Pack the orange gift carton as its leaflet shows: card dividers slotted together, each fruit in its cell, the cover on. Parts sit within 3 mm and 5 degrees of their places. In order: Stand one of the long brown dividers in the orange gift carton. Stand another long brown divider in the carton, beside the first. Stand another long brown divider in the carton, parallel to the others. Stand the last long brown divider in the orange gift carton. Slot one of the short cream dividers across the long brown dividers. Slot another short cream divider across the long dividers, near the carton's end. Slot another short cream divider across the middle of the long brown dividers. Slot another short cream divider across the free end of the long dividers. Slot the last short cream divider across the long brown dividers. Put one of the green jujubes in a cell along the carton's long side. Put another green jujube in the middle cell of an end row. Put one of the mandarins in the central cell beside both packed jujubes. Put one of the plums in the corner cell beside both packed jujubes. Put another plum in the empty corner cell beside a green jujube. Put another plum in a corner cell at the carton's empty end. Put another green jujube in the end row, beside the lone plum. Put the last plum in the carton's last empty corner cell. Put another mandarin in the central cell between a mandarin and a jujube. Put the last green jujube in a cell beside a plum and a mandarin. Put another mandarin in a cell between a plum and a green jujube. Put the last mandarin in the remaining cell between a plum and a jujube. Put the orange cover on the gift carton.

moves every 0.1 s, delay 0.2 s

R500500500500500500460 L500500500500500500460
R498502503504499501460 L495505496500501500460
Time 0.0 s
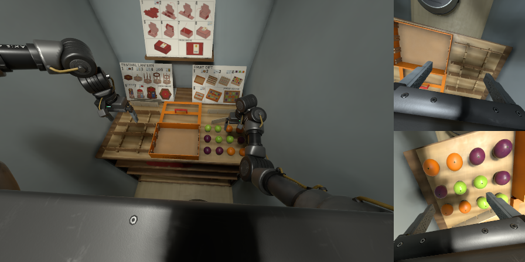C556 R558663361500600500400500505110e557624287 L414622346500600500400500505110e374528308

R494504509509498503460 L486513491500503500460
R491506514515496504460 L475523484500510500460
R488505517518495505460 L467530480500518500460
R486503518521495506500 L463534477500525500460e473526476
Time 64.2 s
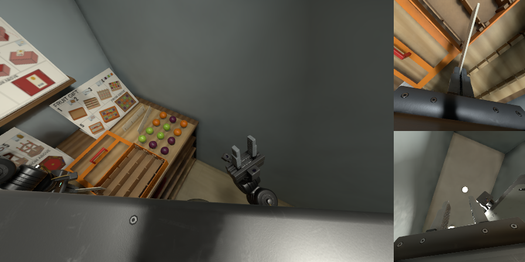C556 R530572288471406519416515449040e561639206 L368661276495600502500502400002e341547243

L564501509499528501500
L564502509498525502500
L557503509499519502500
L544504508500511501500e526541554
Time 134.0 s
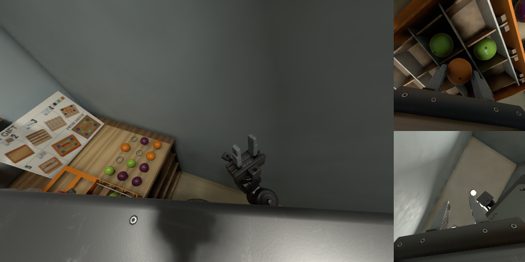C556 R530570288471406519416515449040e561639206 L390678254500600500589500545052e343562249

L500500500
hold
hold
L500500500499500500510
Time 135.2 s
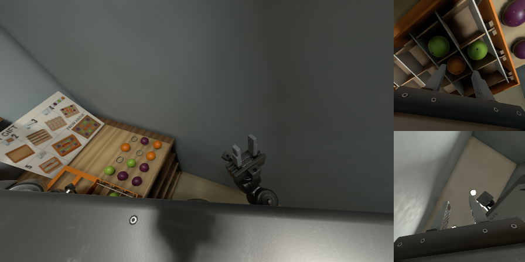C556 R530570288472406519416515449040e561639207 L392668263501600500589500545055e343560253

L517500572
L518500570500500501500
L519500569
L519500570
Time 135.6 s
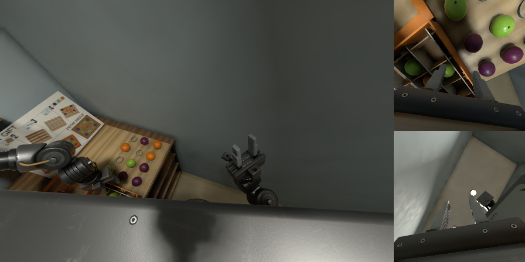C556 R530570288471406519416515449040e561639206 L400667293500600499589500545055e350567273

L519500571
L518500571e532503547
L518500570
L518500570
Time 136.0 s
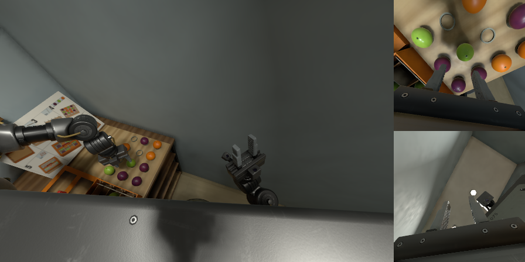C556 R530570288472406519416515449040e561639206 L407667320500600499589501545055e361571292

L518501569
L516505560
L512510546
L507512528
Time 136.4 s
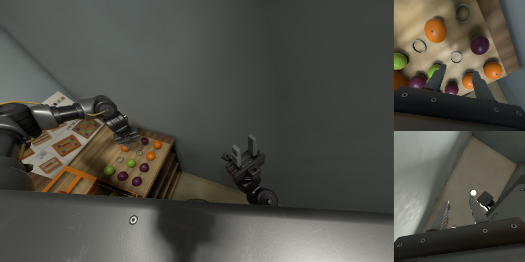C556 R530571288472406519416515449040e561639206 L413668343500600499589501545055e376572308

hold
L500503502
hold
hold
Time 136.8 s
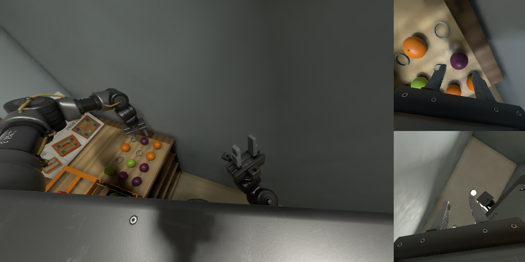C556 R530571288471406519416515449040e561639206 L415671353500600499589501545055e382574312

L499509500501500500509
L498519500
L498526500
L499526500
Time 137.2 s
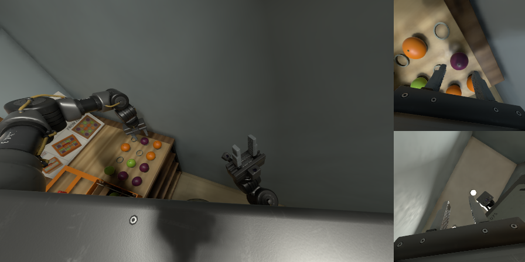C556 R530571288472406519416515449040e561639206 L415673353500600500589500545064e382576312

L500524500
L500520500
L500512500
hold
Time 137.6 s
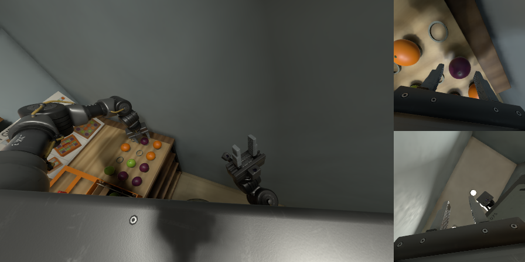C556 R530571288471406519416515449040e561639206 L415683353500600500589500545064e385581312

hold
hold
hold
L500500500500500500479
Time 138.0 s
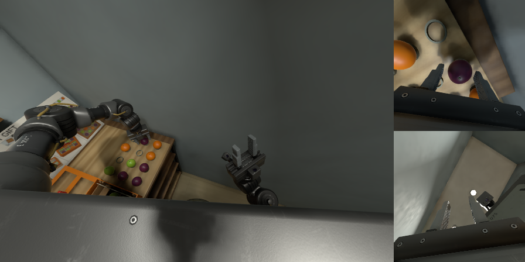C556 R530571288471406519416515449040e561639206 L415685353500600500589500545064e386582312

hold
L500500500
hold
hold
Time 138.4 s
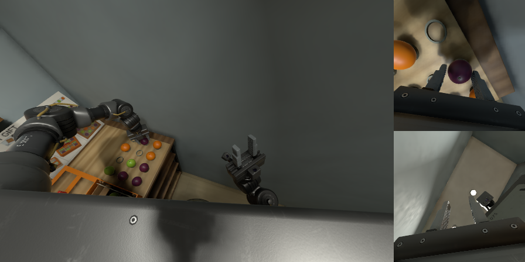C556 R530571288471406519416515449040e561639206 L415685354500600500589500545050e386582312

hold
L499493500500500500493
L499480500
L499463497
L496451489e477470495
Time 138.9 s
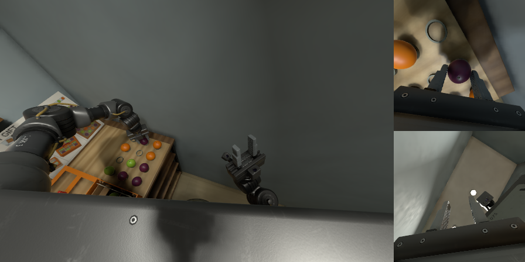C556 R530571288471406519416515449040e561639206 L415680353500600500589500545049e384580311

L489454476
L481468459
L475485444
L472495439
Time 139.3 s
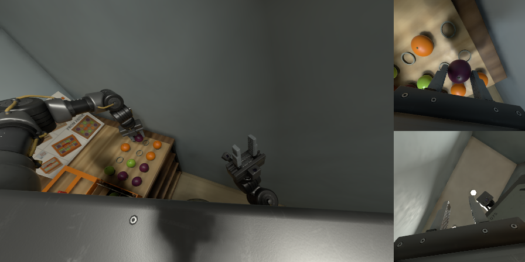C556 R530571288472406519416515449040e561639206 L409665342500600501589500545049e372570306

L471499438
L472500439
L473499439
L473499439
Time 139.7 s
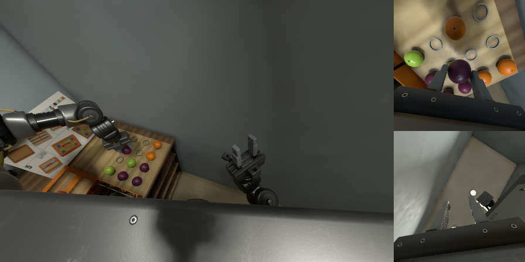C556 R530570288471406519416515449040e561639206 L400665322500600500589500545049e358568288

L472499439
L472500439
L472500440
L474501441
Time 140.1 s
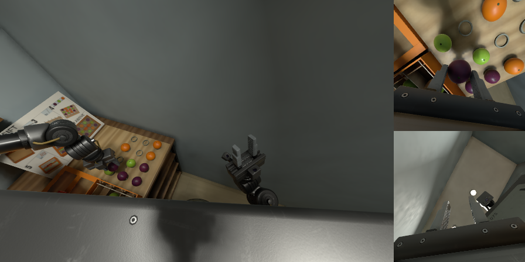C556 R530570288471406519416515449040e561639206 L389665298500600500589500545049e347563268

L477502448
L482505459
L488505475
L494503489
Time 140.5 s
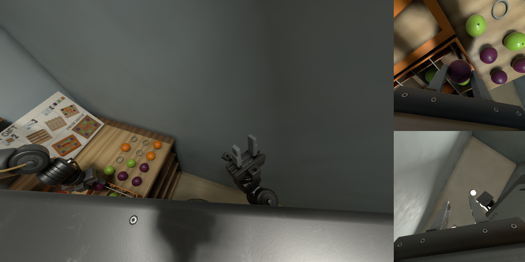C556 R530570288471406519416515449040e561639206 L380666277500600500589500545049e342555251

hold
hold
hold
hold
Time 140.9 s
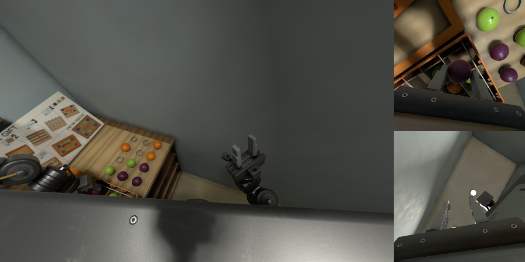C556 R530570288471406519416515449040e561639206 L379666275500600500589500545049e342554248

hold
L501509499
L502518499
L502525498
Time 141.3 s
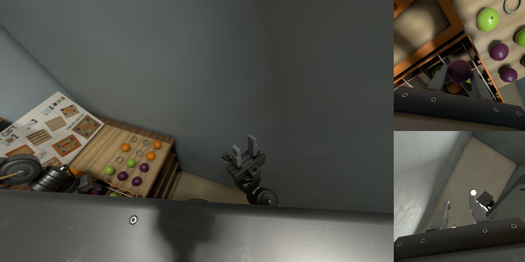C556 R530570288471406519416515449040e561639206 L379667275500600500589500545049e342554249

L501525499
L500522499
L500517500
L500513499
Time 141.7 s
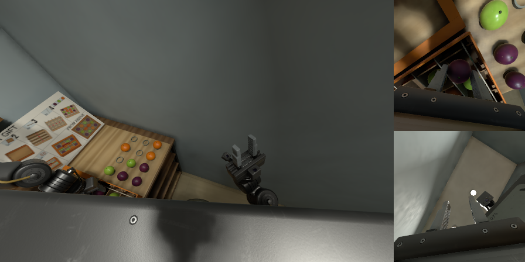C556 R530570288471406519416515449040e561639206 L379677275500600500589500545049e343560253

L501511500
L500507500
hold
hold
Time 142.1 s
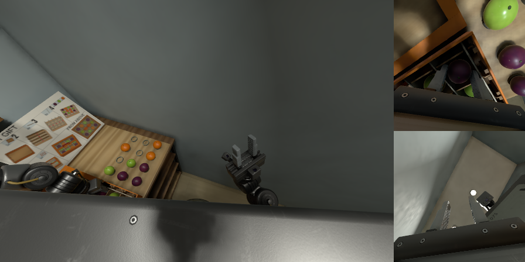C556 R530570288471406519416515449040e561639206 L379682275500600500589500545049e344563255

hold
L500499500499500500510
L500500500499500500503
L500500500500500500500
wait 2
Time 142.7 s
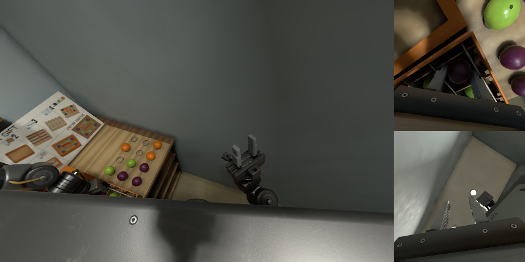C556 R530570288471406519416515449040e561639206 L379682275500600499589500545054e344563255

hold
hold
hold
L500485500500500500494
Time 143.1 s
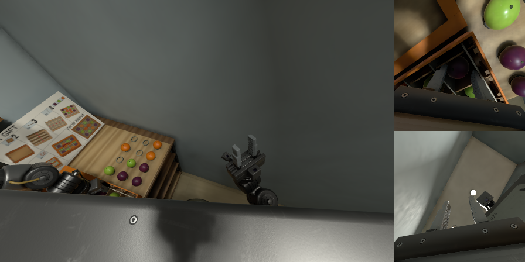C556 R530570288471406519416515449040e561639206 L379682275500600500589500545052e344563255

L502471503
L508462517
L517465534500499500500
L524477551500498500500e508509535
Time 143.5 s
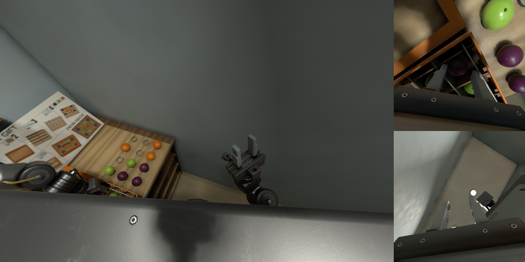C556 R530570288471406519416515449040e561639206 L380675275500600500589500545046e343559253

L528490560499497500500e515517552
L530498564e520518560
L531499564499498501500
L531500562500497501500
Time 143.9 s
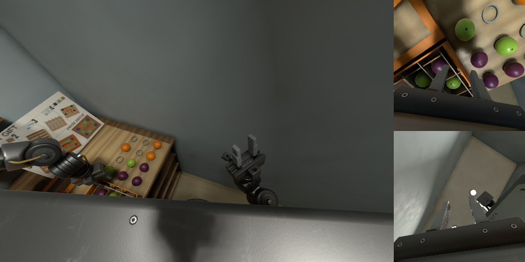C556 R530570288471406519416515449040e561639206 L390667298501600500588500547046e347563269

L531499562
L531500561500497500500
L531500563
L530502562500497500500
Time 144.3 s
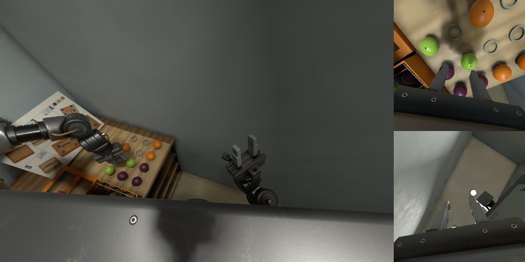C556 R530570288472406519416515449040e561639206 L400667319500600499587500550046e359569290

L528503558
L523508547
L516511532e527504523
L508509516e515503512
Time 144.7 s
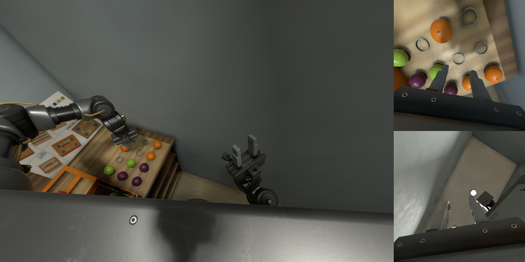C556 R530570288472406519416515449040e561639206 L411668342500600499585500553046e374572306

hold
L500501500501499500500
hold
hold
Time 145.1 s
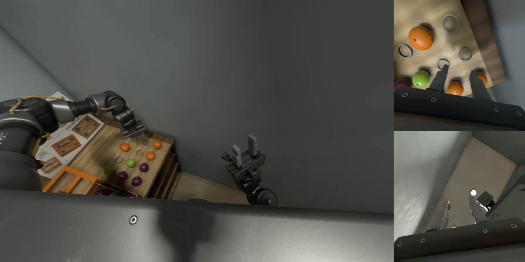C556 R530570288471406519416515449040e561639206 L414670348500600499585501553046e378573309

hold
B496500499
B486500496
B471500492
